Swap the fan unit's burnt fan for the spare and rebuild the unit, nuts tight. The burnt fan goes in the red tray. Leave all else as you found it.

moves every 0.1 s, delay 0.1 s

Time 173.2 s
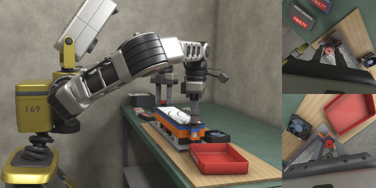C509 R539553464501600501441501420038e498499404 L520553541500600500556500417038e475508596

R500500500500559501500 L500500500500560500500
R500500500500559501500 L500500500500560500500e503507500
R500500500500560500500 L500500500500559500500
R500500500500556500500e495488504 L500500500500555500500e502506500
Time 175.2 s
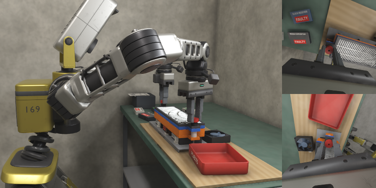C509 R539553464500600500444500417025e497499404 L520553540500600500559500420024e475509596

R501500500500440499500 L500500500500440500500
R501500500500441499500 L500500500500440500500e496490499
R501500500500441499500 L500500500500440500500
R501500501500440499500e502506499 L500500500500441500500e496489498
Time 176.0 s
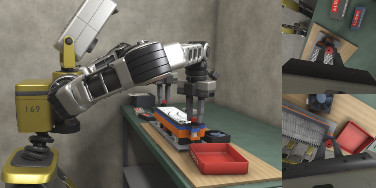C509 R539553464500600500588500452025e500505403 L520553540500600500575500567024e472501595

R501500501501440499500 L499500500500440500500
R500500501501440499500 L499500500500441501500e495488496
R500500501500441499500 L499500500500441501500
R500500502500440499500 L499500500500440500500e495487494
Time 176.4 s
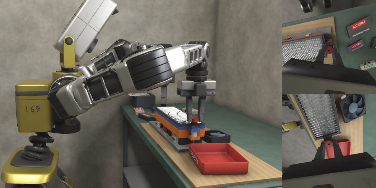C509 R539553464500600500588500547025e501508403 L520553541500600500485500599024e470496593

R500500502500440499500 L499500500500440500500
R500500501501440500500e501504500 L499500500500441500500e495486493
R500500501501440500500 L499500500500441500500
R499500501500440500500 L499500500500440500500e494486491
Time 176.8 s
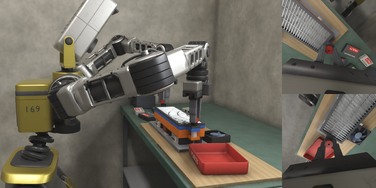C509 R539553464500600500518500598025e502510403 L520553541500600500414500551024e468490590

R499500501500440499500 L499500500500440500500
R499500501501444500500 L499500500500444500500e494486490
R499500501500465500500 L500500500500465500500
R499500500500487500500 L500500500500487500500
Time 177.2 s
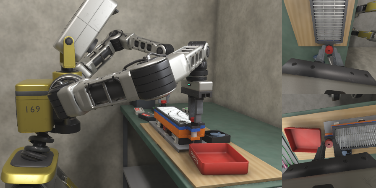C509 R539553464500600500456500590025e503513403 L520553541500600500401500488024e466485586

hold
hold
R499500500500501500513 L500500500500501500514
hold
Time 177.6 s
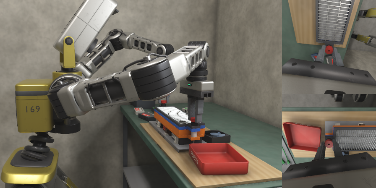C509 R539553464500600500455500589037e503513403 L520553541500600500401500488029e466485586

R500500500
L500500500
R500500500500504500500 L500500500500504500500
R500500500500524500500e498496499 L500500500500524500500
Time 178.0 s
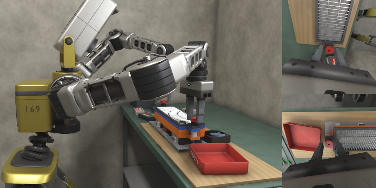C509 R539553464500600500462500592038e503513403 L520553541500600500400500495038e466485586

R500500500500547500500 L500500500500546500500
R500500500500558500500 L500500500500557500500e506514509
R500501500501559501500 L500500500500560500500
R500500500501559500500e497493500 L500500500500560500500e506513507
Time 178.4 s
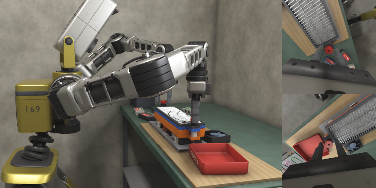C509 R539553464500600501543499590038e502511403 L520553541500600500430500571038e468491590

R500500500500560500500 L500501500500559500500
R500500501500560500500 L500500500500559500500e505511505
R500500500501560501500 L500500500500560501500
R500500500501560501500e497493500 L500500500500560500500
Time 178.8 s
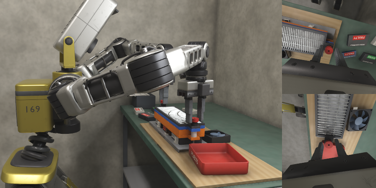C509 R539553464500600501594500534038e501508403 L520553540500600500499500600038e471496593

R500500500500559500500 L500501500500560500500
R500500500500559500500 L500500500500560500500e504510503
R500500500500560500500 L500500500500559500500
R500500500500560501500e497492501 L500500500500559500500e503509502
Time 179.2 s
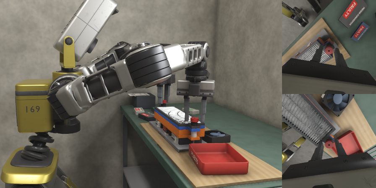C509 R539553464500600500580500439038e500505403 L520553540500600500584500555038e473501595

R500499500500560501500 L500501500500560500500
R500500500500560500500 L500500500500560500500
R500500500500559500500e496491501 L500500500500559500500e503508502
R500500500500559500500 L500500500500559499500
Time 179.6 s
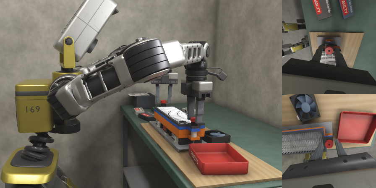C509 R539553464500600501515501401038e499502404 L520553541500600500598500480038e474505596

R500500500500560500500 L499500500500560500500
R500500500500560500500 L500500500500560500500e503508501
R500500500500559501500 L501500500500560500500
R500500500500559500500e495489503 L500500500500560499500
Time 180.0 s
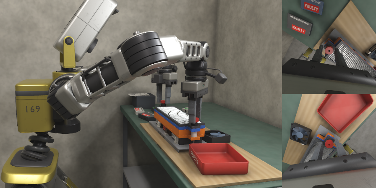C509 R539553464500600500425500434038e498499404 L520553541500600500536500407038e476509596

R500500500500560500500 L500501500500559500500
R500499500500560500500 L500500500500559500500e502506500
R500500500501556500500 L500500500500556500500
R500500500500535500500 L500499500500535500500
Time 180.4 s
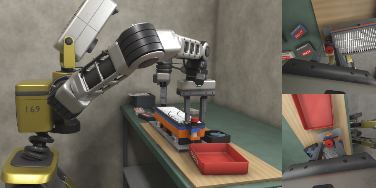C509 R539553464501600500400501504038e495494406 L520553541500600500463500407038e477513596

R500500500500513501500 L500500500500513500500
hold
hold
R500500500500499500462 L500500500500499500462
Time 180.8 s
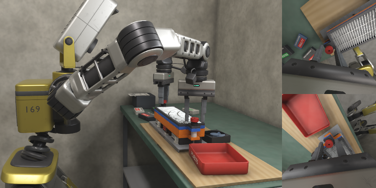C509 R539553464500600500401500516038e495494406 L520553541500600500452500412038e477513596

hold
L500500500
hold
R500500500500496499500 L500500500500496500500
R500500500500475499500 L500500500500476500500e498495500
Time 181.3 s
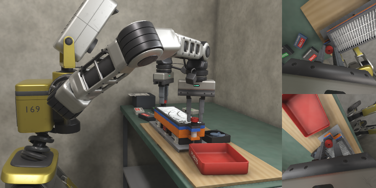C509 R539553464500600500401500514025e496494406 L520553541500600500453500412025e477513596

R500500500500453499500 L500500500500453500500
R500500500500443499500e503507497 L500500500500442500500
R500500500500441499500 L500500500500441500500
R500500500500440499500 L500500500500441500500e497490499
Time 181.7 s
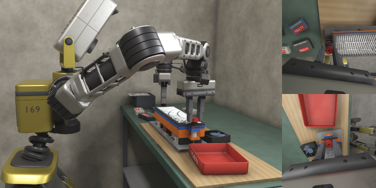C509 R539553464500600500420500440025e497497405 L520553541500600500530500405025e476510596

R500500500500440499500 L500500500500440500500
R501500500500440499500 L500500500500440500500
R501500500501441499500e502507498 L500500500500440500500e496490499
R501500500501441499500 L500500500500440500500
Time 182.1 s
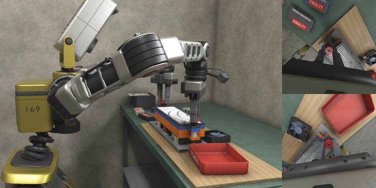C509 R539553464500600500496500400025e499501404 L520553540500600500593500463025e474506596

R501500501501440499500 L500500500500440500500e496489498
R501500501500440499500 L500500500500441500500
R501500501500440499500 L500500500500441500500e496489498
R500500501500440500500 L500500500500440500500
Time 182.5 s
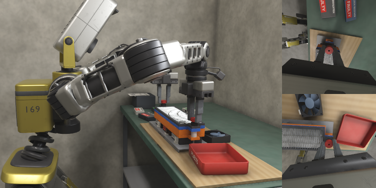C509 R539553464500600500567500426025e500505403 L520553540500600500592500538025e473502595

R500500501500440500500 L499500500500440500500e495489497
R500500501500441499500e501505499 L499500500500440500500
R500500501500441499500 L499500500500441500500
R500500501500440500500 L499500500500441500500e495488496
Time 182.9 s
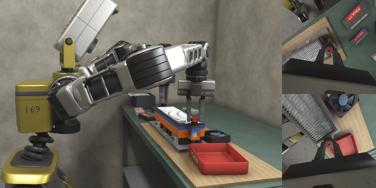C509 R539553464500600500599500516025e501507403 L520553541500600500518500598025e471497593

R500500501500440500500 L499500500500440500500
R500500501501440499500e502505499 L499500500500440500500e495487494
R500500501501440500500 L499500500500440500500
R500500501500440499500 L499500500500441500500e494486493
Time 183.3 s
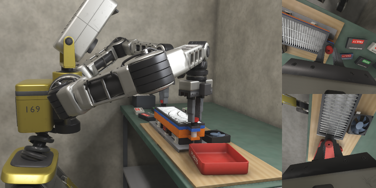C509 R539553464500600500559500581025e502510403 L520553541500600500443500583025e469492591

R500500501500440499500 L499500500500441500500
R500500501500440500500 L499500500500440500500e493485491
R500500501500444500500 L500500500500444500500
R500500500500465500500 L500500500500465500500
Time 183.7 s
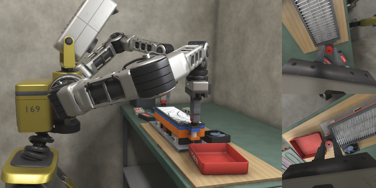C509 R539553464500600500475500597025e503513403 L520553541500600500400500509025e467486587

R500500500500487500500 L500500500500487500500
Re498497499
hold
hold
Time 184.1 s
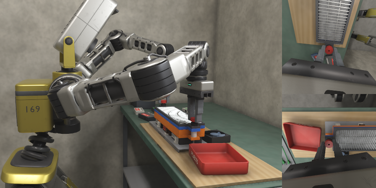C509 R539553464500600500455500589025e503512403 L520553541500600500401500488025e466486587

R500500500500500500513 L500500500500501500513
hold
hold
hold
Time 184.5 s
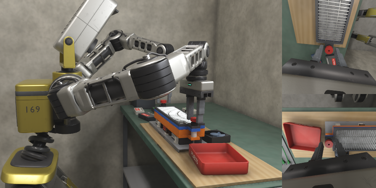C509 R539553464500600500455500589038e503512403 L520553541500600500401500488038e466486587

R500500500500505500500 L500500500500504500500
R500500500500525500500 L500500500500524500500e502504504
R500500500500547500500 L500500500500546500500
R500500501501557500500 L500500500500557500500e505513509
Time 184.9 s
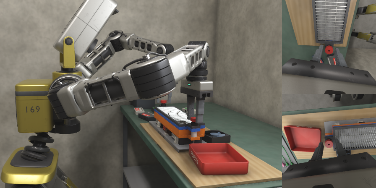C509 R539552464500600500490500599038e503511403 L520553541500600500403500523038e467488589

R500500501501559500500 L500500500500560500500
R500500500500560501500e497493500 L500500500500560500500e505513507
R500500500500560501500 L500500500500559500500
R500500500500560500500 L500500500500559500500e505512506
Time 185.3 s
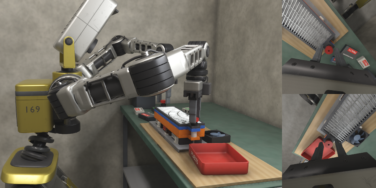C509 R539553464500600500570500571038e502509403 L520553541500600500456500590038e470494592

R500500500500559500500 L500501500500560500500
R500500500500559500500 L500500500500560500500e505511504
R500500500500560500500 L500500500500560500500
R500500500501560500500e496492500 L500500500500559500500e504510503
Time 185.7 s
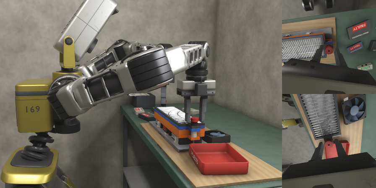C509 R539553464500600500600500502038e501507403 L520553541500600500532500595038e472499594

R500500500501560500500 L500501500500559500500
R499500500500560501500 L500500500500560500500
R500500500500559501500 L500500500501560500500e504509502
R500500500500559500500 L500500500500559500500
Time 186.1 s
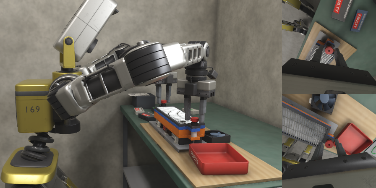C509 R539553464500600501564501423038e500504403 L520553541500600500594500535038e473504595

R500500499500560500500e496490501 L500500500500559500500e503508501
R500500500500560500500 L500500500500560500500
R500499500500560500500 L500500500500560500500
R500500500500559501500 L500500500500560500500e503508501
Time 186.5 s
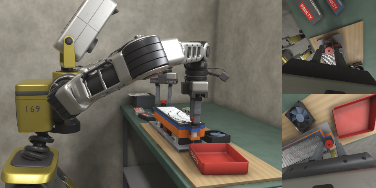C509 R539553464501600500481501402038e498500404 L520553541500600500586500449038e475508596

R500500500500559501500 L500500500500559500500
R500500500500560500500e495489503 L500500500500559499500e502506500
R500500500500560500500 L500501500500560500500
R500500500500560500500 L500500500500560500500
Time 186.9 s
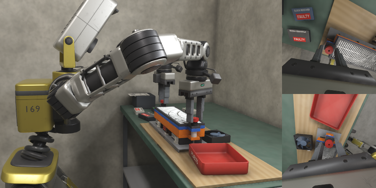C509 R539553464500600500412500453038e496496405 L520553541500600500516500401038e476511596

R500500500500555500500 L500500500500556500500e502506500
R500500500500535500500 L500500500500535500500
L500500500500513500500
hold
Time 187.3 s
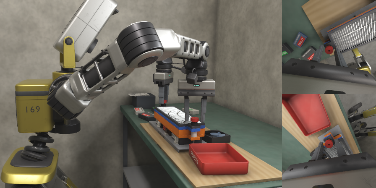C509 R539553464501600500401501515038e495494406 L520553541500600500452500412038e477513596

hold
R500500500500500500462 L500500500500499500462
hold
L500500500
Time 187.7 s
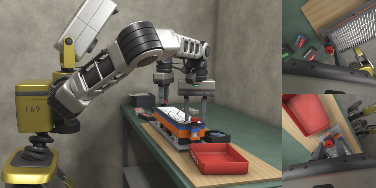C509 R539553464501600500401500515024e495494406 L520553541500600500453500412025e477513596

hold
R500500500500496500500 L500500500500496500500
R500500500500475500500e501502499 L500500500500476500500
R500500500500453500500 L500500500500453500500
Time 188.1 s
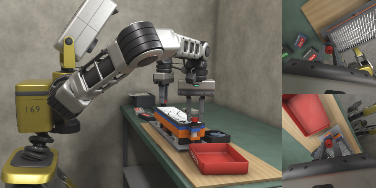C509 R539553464500600500400500500023e496495406 L520553541500600500466500406025e477513596

R500500500500443500500 L500500500500442500500e497492500
R500500500500441500500 L500499500500441500500
R500500500500440500500 L500499500500441500500e497491499
R501499500500440499500 L500499500500440500500
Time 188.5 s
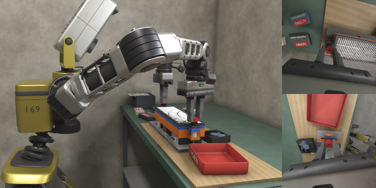C509 R539553464500600500427500431023e498499404 L520553541500600500540500408025e476509596

R501499500500441499500e503506498 L500499500500440500500e497490499
R501499500500441499500 L500499500500440500500
R501499500500440499500 L500499500500440500500e496489498
R501499500500440499500 L500499500500441500500
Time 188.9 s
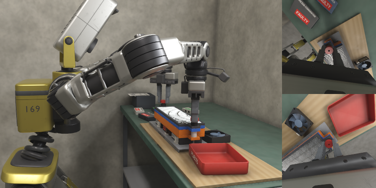C509 R539552464500600500518500402023e499502404 L520553540500600500599500484025e474505596

R501499501501440499500e502505499 L500499500500441500500
R501499501501440499500 L500499500500440500500
R501499501501440499500 L500499500500440500500e495487497
R500499501501440499500 L500499500500440500500
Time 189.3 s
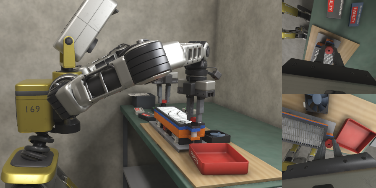C509 R539552464500600500582500443023e500505403 L520553540500600500582500558025e473501595

R500499501501441499500 L499498500500440500500
R500498501500441500500e502504500 L499498500500440500500e495488496
R500498501500440500500 L499498500500441500500
R500498501500440499500 L499498500500441500500e494486494
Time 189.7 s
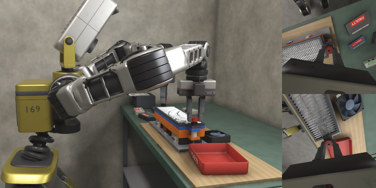C509 R539552464500600500593500538023e501508403 L520553541500600500496500600025e471496593

R500498501500440499500 L500498500500440500500
R499498501500440500500e502504500 L500498500500440500500e494486493
R499499501500440500500 L500499500500440500500
R500500500500440500500 L499500500500440500500e494486492
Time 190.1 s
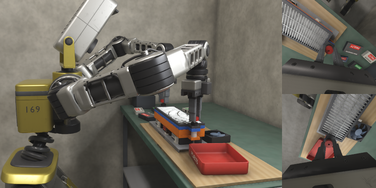C509 R539552464501600500529500596023e502510403 L520552540500600500420500559025e468490590

R500500500500440500500 L500500500500441500500
R500500500500445500500e501503500 L500499500500445500500e494486491
R500501500500465500500 L500500500500465500500
L500500500500487500500
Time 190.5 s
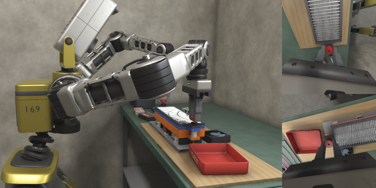C509 R539552464500600501457499590023e503512403 L520552540500600500401500490025e466485587

L500500500500498500500
L500500500
R500499500
R499495501 L500496500
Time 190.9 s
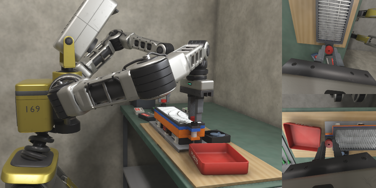C509 R539552464500600501456499590023e503512403 L520552540500600500401500488025e466485587

R499492503 L500492498
R497494510 L502493491
R496498517 L504498483
R495500522500499500500 L506501477
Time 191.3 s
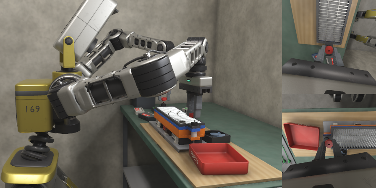C509 R538550468500600501456500590023e504511406 L521550537500600500401500488025e467484584

R494501524 L506501475
R495503518 L504502482
R498506509 L502505491
R499509503 L501509497
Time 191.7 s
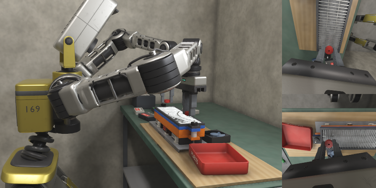C509 R536551475500600501455500589023e507510410 L523551529500600500401500488025e471485578

R500511501 L500512499e501501498
R500510500 L500511500
R500507500 L500506500
R500503500 L500503500
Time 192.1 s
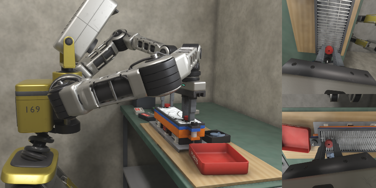C509 R536555476500600501455499589023e507512410 L523555529500600500401500488025e472486578

hold
hold
hold
R500500500500500500517 L500500500500500500515
hold
